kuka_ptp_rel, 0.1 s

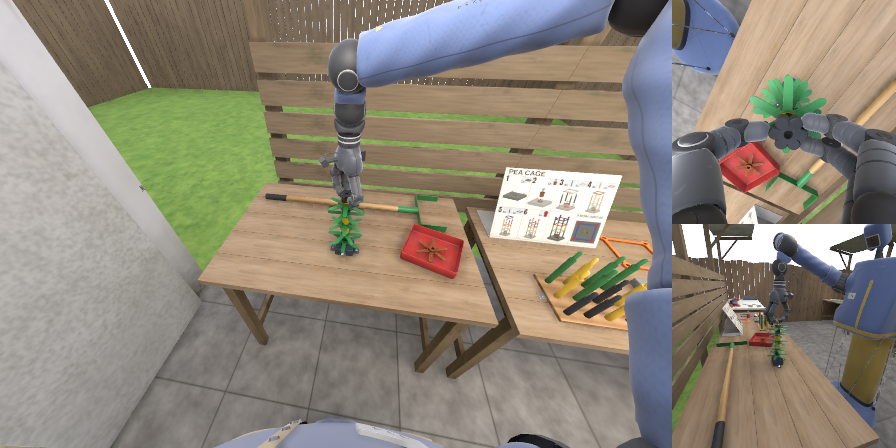R joints 120 21 -114 107 -71 23 152, 716 -24 260, 0 -1 -100, 93 38 -1, 35, tips 0 -28 159, 15 30 160, -15 30 160. Torso joints 628. Base. Head 1 43. Camera 139 -2 689, 73 2 -68, 2 -100 0

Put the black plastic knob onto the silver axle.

PTP_REL {A1 -0.06, A2 -0.14, A3 0.00, A4 -0.23, A5 -0.02, A6 0.06, A7 2.07}
GRIP(40.3)
SET_thumb({thumb_x 0.0, thumb_y -2.1, thumb_z 0.1})
SET_index({index_x 0.0, index_y 1.3, index_z 0.0})
SET_middle({middle_x 0.0, middle_y 1.5, middle_z 0.0})
